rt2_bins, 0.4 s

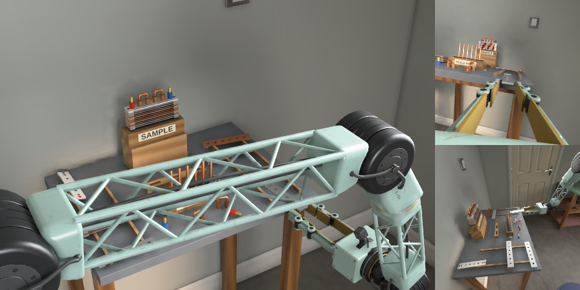R 368 -792 789, 99 13 0, 13 -99 1, 48. Base. Camera -597 18 1795, 74 -41 -53, -49 -87 -1

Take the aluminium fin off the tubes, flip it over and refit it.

0 130 129 128 130 128 128 223 128 128 128
